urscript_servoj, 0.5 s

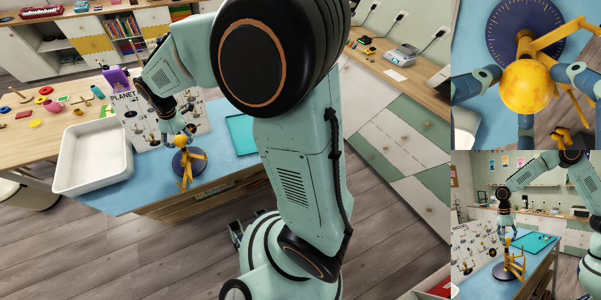R joints -28 21 98 -5 54 -145, 430 232 204, 0 0 -100, -100 8 0, 52, tips 0 -34 147, 31 17 147, -28 17 147. Torso joints 271. Base. Camera 36 186 705, 48 -19 -86, -36 -93 0
servoj([-0.4930, 0.3666, 1.7050, -0.0834, 0.9485, -2.5286])
rq_move(161)
set_thumb([0.000, -0.034, 0.147])
set_index([0.031, 0.017, 0.147])
set_middle([-0.028, 0.017, 0.147])
set_torso([0.271])
set_base([0.000, 0.000, 0.0000])

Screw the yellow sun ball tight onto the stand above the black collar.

servoj([-0.4954, 0.3638, 1.7104, -0.0885, 0.9443, -1.4550])
rq_move(193)
set_thumb([0.000, -0.022, 0.144])
set_index([0.018, 0.010, 0.143])
set_middle([-0.016, 0.009, 0.143])
